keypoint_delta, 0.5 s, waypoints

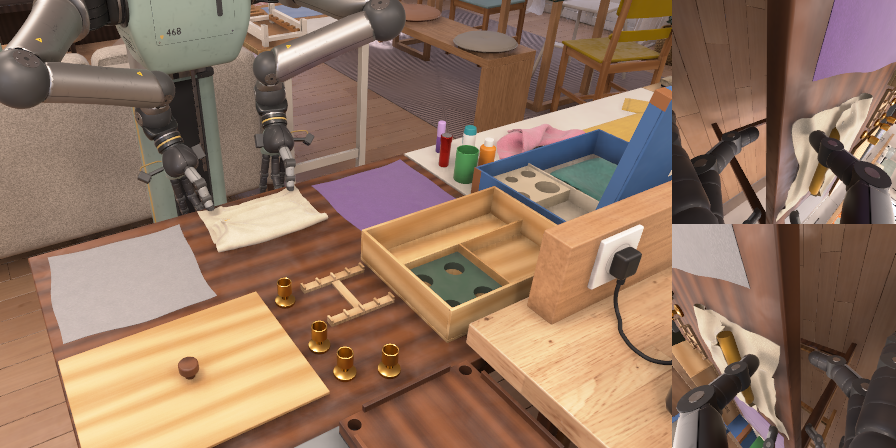R -287 701 1130, 48 75 -45, -39 64 66, 51, tips 0 -35 145, 23 101 131, 0 34 146, -23 98 133. L -118 705 1224, 17 76 -63, 39 -64 -66, 52, tips 0 36 145, 23 -102 129, 0 -34 147, -23 -102 129. Base. Camera 1505, 0 55 84, 100 0 0

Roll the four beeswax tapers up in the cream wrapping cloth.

R502506497497505504503496495t500503499i500501499m500496500r500505496 L501504497497506506504495495t500497500i500500500m500505500r500500501 B500500500
